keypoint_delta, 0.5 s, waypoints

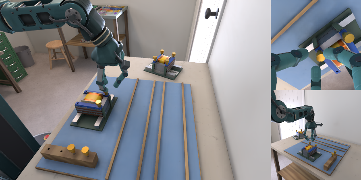R -102 333 434, -10 99 -2, -98 -11 -16, 30, tips 0 -23 152, 20 12 152, -20 11 152. Base. Camera 455, -2 64 77, 100 3 0

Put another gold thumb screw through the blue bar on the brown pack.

R504499500507500500498501499t500499500i500500500m500501500 B499500500
